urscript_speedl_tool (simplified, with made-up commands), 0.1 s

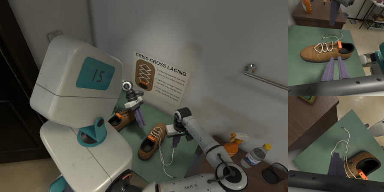R 249 789 450, 8 100 -2, -98 7 -16, 0. L 63 788 574, 41 73 -54, -52 -29 -80, 15. Base. Camera 924, 6 68 73, 100 -9 0

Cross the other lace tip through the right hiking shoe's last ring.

right: speedl(in_tool([-0.076, -0.056, 0.164, -0.13, -0.09, -0.72]), a=5)
right: rq_move(203)
left: speedl(in_tool([0.000, 0.000, 0.000, 0.00, 0.00, 0.00]), a=5)
left: rq_move(226)
set_base([0.000, 0.000, 0.00])
